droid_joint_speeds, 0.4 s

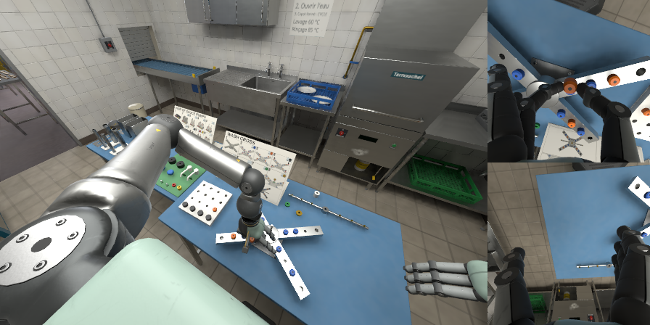R joints 139 62 -133 131 -78 17 62, 397 -323 335, 0 0 -100, 0 100 0, 126, tips 0 -75 145, 23 74 147, 0 74 147, -23 74 147. L joints 84 40 -111 126 -68 -18 95, 366 142 132, 1 -8 -100, -21 97 -8, 16, tips 0 20 144, 23 -89 140, 0 -14 146, -23 -78 145. Torso joints 915. Base. Head 30 43. Camera 127 41 786, 63 37 -69, 50 -86 0

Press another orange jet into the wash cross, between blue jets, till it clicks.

[0.00, 0.00, 0.00, 0.00, 0.00, 0.00, 0.00, 0.00, 0.000, 0.000, 0.000, 0.000, 0.000, 0.000, 0.000, 0.000, 0.000, 0.000, 0.000, 0.000, -0.05, -0.81, 0.11, -0.43, -0.08, 0.12, 0.22, 0.99, 0.000, 0.000, 0.000, 0.000, 0.000, 0.000, 0.000, 0.000, 0.000, 0.000, 0.000, 0.000, 0.001, 0.000, 0.000, 0.000, 0.00, 0.00]
